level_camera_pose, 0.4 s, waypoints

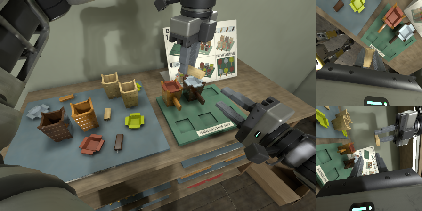R 165 245 268, -50 1 87, 0 -100 1, 36. L 79 200 351, 0 100 0, 70 0 72, 24. Base. Head 26 45. Camera 1338, 0 71 71, 100 0 0
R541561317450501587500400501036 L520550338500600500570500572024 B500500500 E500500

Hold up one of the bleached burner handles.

L532559333500600499586500551000
